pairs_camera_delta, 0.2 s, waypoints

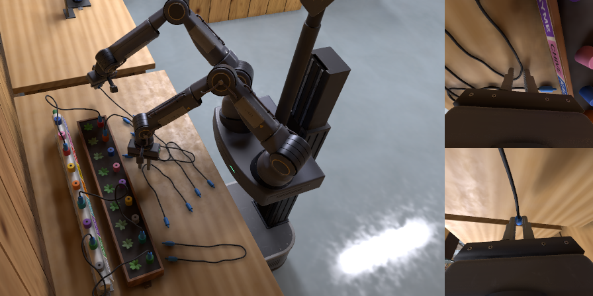R -516 -261 1766, -41 28 87, -74 46 -50, 13. L -295 67 1615, -12 64 76, -99 -17 -2, 22. Base. Camera 1326, 13 -63 -76

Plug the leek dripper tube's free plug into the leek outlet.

R: position x=+18 y=+64 z=-166 rotation rx=-37.1 ry=+16.3 rz=-12.0 grip=-13 | L: position x=+41 y=-18 z=-60 rotation rx=+0.1 ry=-0.1 rz=+0.1 grip=-1 | base forward=+0 left=+0 turn_left=-0.1
